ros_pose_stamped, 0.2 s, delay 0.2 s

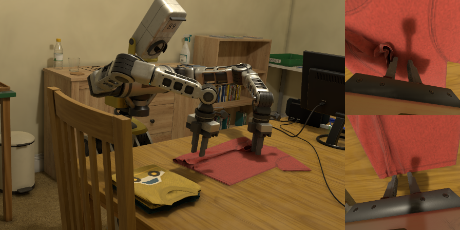R 508 -119 819, -9 0 -100, 100 2 -9, 27. L 541 192 774, -1 -1 -100, 89 -46 -1, 27. Base. Camera 1417 -1162 1302, -69 68 -25, 69 72 8
right_pose: {position: {x: 0.5080, y: -0.1188, z: 0.8187}, orientation: {x: -0.699, y: -0.713, z: 0.032, w: 0.033}}
right_gripper: {position: 0.0270}
left_pose: {position: {x: 0.5414, y: 0.1917, z: 0.7741}, orientation: {x: 0.856, y: 0.518, z: -0.008, w: 0.000}}
left_gripper: {position: 0.0267}
base: {forward: 0.0000, left: 0.0000, turn_left: 0.000}

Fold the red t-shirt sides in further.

right_pose: {position: {x: 0.5309, y: -0.1183, z: 0.8278}, orientation: {x: -0.697, y: -0.717, z: 0.018, w: 0.018}}
left_pose: {position: {x: 0.5645, y: 0.1850, z: 0.7844}, orientation: {x: 0.864, y: 0.503, z: 0.028, w: -0.012}}
left_gripper: {position: 0.0237}
base: {forward: -0.0001, left: 0.0000, turn_left: 0.000}
